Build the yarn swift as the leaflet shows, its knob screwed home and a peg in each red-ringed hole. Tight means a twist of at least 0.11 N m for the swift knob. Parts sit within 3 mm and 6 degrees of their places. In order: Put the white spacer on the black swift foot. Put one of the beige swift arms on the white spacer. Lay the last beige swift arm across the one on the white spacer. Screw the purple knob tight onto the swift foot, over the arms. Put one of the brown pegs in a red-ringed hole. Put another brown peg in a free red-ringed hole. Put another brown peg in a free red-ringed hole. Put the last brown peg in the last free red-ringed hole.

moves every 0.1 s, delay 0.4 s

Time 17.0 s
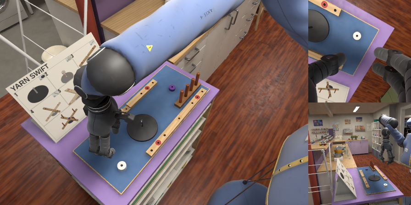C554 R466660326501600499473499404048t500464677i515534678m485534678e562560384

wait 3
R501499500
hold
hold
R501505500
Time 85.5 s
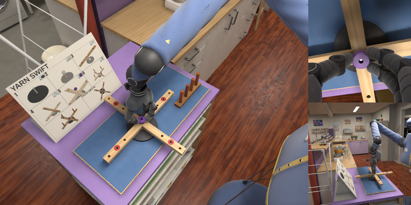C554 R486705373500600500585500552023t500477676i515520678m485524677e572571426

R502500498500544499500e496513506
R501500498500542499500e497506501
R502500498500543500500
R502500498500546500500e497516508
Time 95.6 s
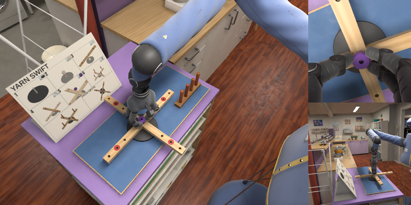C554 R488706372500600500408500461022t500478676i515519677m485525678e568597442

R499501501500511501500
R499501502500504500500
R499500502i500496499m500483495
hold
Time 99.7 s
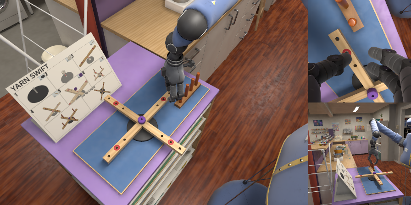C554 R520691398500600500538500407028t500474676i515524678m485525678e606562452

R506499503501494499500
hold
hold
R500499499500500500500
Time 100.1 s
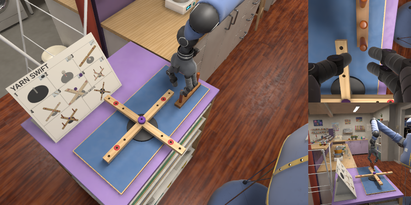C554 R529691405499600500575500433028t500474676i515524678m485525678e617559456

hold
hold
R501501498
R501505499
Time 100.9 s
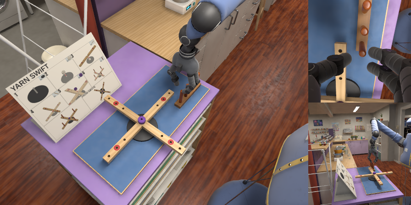C554 R531692406500600500578500438028t500474676i515524678m485525678e618559456

R501512499
R501507498
hold
hold
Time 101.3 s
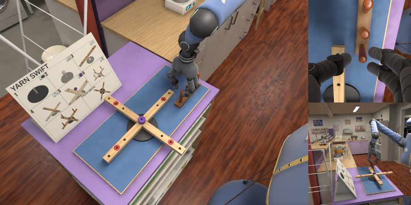C554 R531699407500600500578500438028t500474676i515524678m485525678e615563458

Rt500504500i500496500m500496500
Ri500495500m500495500
Rt500504500i500495500m500495500
Rt500504500i500495500m500495500
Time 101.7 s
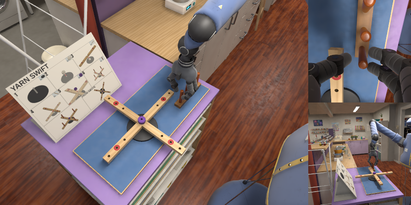C554 R531703407500600500578500438028t500474676i515524678m485525678e613564458

Rt500504500i500495500m500495500
Rt500504500i500495500m500495500
Rt500504500i500495500m500495500
Rt500504500i500495500m500495500
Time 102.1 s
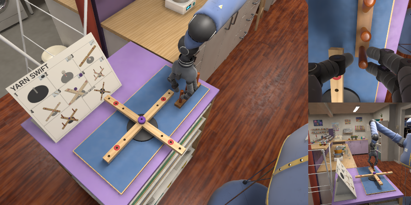C554 R531703407500600500578500438020t500478676i515520678m485521678e613564458

Rt500504500i500495500m500495500
Rt500504500i500495500m500494500
Rt500501500i500499500m500498500
Rt500501499i500499499m500498498
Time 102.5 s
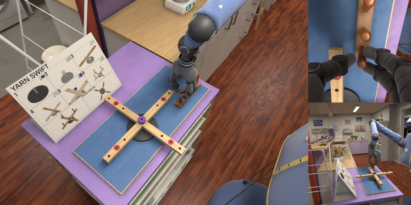C554 R531703407500600500578500438010t500483676i515515678m485515678e613564458

R500498499m500498498
R500493499t500502499
R501486499
R501476498
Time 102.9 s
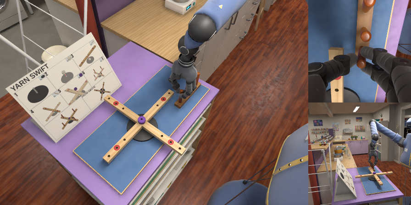C554 R531703407500600500578500438004t500485677i515511679m485512679e613564458

R500470498e512486495
R500474498
R500482498
R500491499
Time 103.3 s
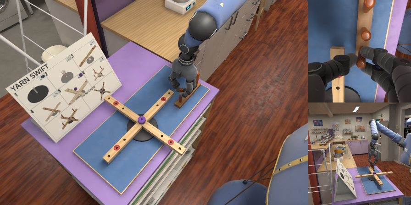C554 R531700407500600500578500438004t500485676i515511678m485512678e615563458

hold
hold
hold
R497498494
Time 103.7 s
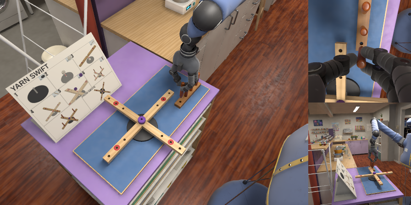C554 R531689407500600500578500438004t500485676i515511678m485512678e619557456

R491497488
R483496480
R477494472e474497481
R472493466e469496475
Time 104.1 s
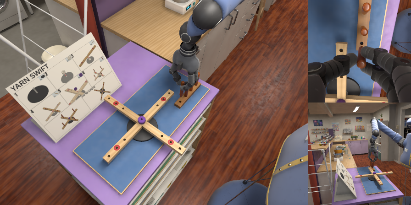C554 R531689407500600500578500438004t500485676i515511678m485512678e619557456

R469492462501500500500e466498473
R467492461e465500472
R467492461501500501500e467501471
R468493462e469501470
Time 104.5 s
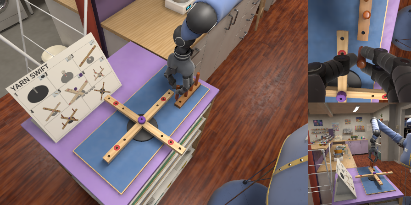C554 R524688399500600500578500438004t500485676i515511678m485512678e611556450

R468492462e469502468
R467492461e470503467
R467494461501500501500
R468496461
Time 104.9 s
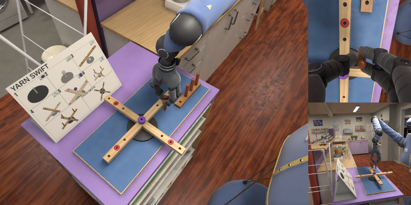C554 R509684383501600502578501437004t500485676i515511678m485512678e595555436

R467499461
R467502462e470510462
R468505462501500501500
R471507465
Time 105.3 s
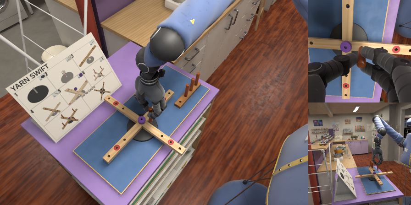C554 R494682366500600503578501437004t500485676i515511678m485512678e582555420

R476508470
R483506479
R490503488
R496501495
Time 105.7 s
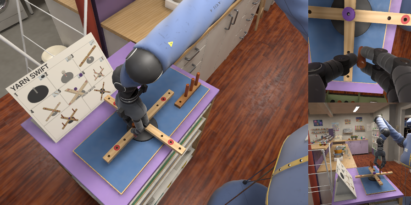C554 R479683349500600504578502437004t500485676i515511678m485512678e569559403

hold
hold
hold
hold
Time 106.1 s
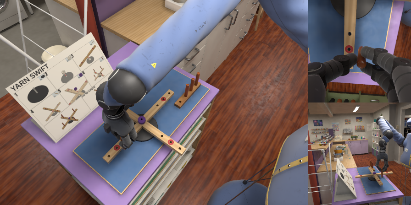C554 R470686340500600504578502437004t500485676i515511678m485512678e561564393

hold
hold
Rm500499500
R502499500
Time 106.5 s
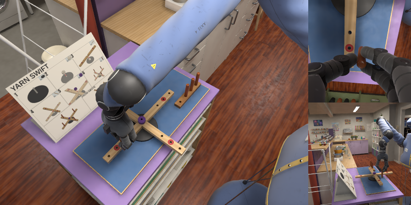C554 R470686340500600504578503437004t500485676i515511678m485512678e561564393

hold
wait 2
R495499501
R488500504499500500500
R484502507
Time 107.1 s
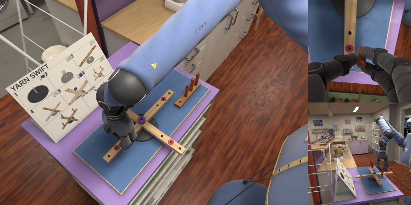C554 R470686340499600504578503437004t500485676i515511678m485512678e561564393

R483503508499500500500
R487502505
R493502502
R498502500e497503497
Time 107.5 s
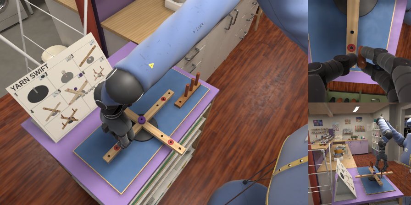C554 R468686341500600503578502437004t500485676i515511678m485512678e560565393

R501502500e498502498
R501500499
hold
hold
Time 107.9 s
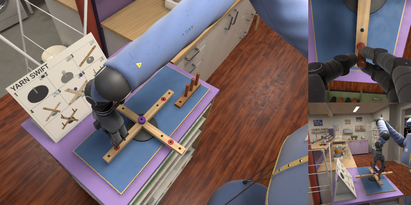C554 R462688344500600502578501437004t500485676i515511678m485512678e558568392

hold
R501500499
R501502499
R501503499
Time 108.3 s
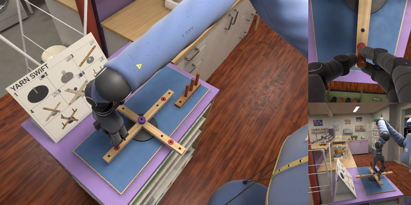C554 R462689344500600502578501437004t500485676i515511678m485512678e558568391

R501504499
R501505499
R501506499
R501506499
R500505499
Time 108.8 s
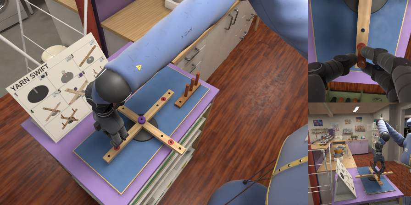C554 R462690344500600502578502437004t500485676i515511678m485512678e558568392

R500502499
R501500499
hold
hold
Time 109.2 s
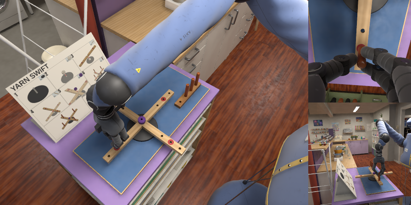C554 R462693344500600502578501437004t500485676i515511678m485512678e557570392

Ri500500501
Rt500501500i500500501m500499500
Rt500499500i500501500m500501500
Rt500497500i500502499m500502500
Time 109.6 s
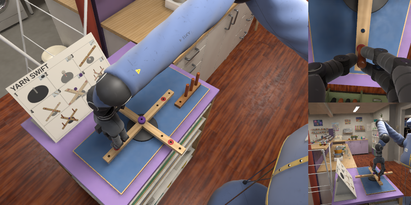C554 R462694343500600502578502437004t500485676i515511678m485512678e556571392

Rt500496500i500504499m500504500
Rt500495500i500505500m500505500
Rt500490500i500512500m500511500
Rt500493500
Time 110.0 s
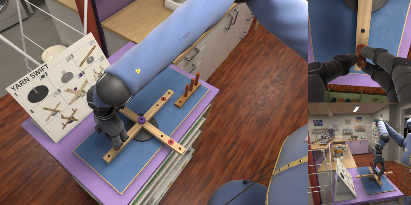C554 R462694344500600502578501437006t500484677i515512679m485513679e556571392

hold
hold
hold
hold
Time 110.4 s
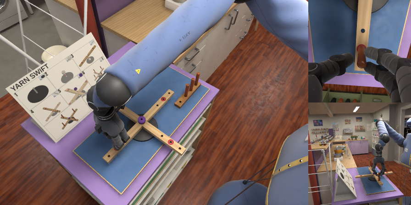C554 R462694344500600502578501437022t500476677i515520678m485521679e556571392

R501493499
R501485500m500500499
R503478501
R507476504
R516483514
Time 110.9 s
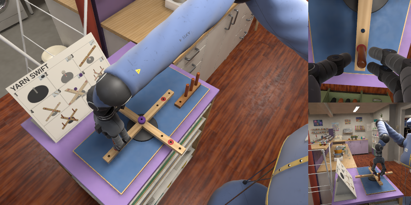C554 R462694344500600502578501437029t500474677i515525678m485525679e556571392

R526493525e518489528
R534500532e521490537
R537502535e523493542
R538503536499500499500e525495542
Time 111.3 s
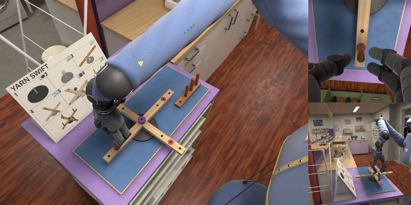C554 R463686344500600502578502438029t500474677i515525678m485525678e560566393

R538503535e526496540
R538503534e527496538
R538503534e527497536
R538503535500500499500e529498535
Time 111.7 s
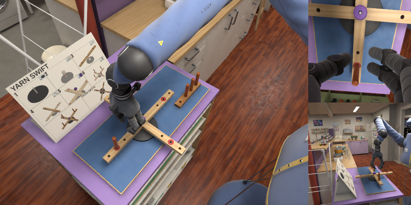C554 R477685358499600502578502438029t500474677i515525678m485525678e570561409

R537503535e530499534
R537503534e531500533
R537503534500500499500e532500532
R538503534e534500531
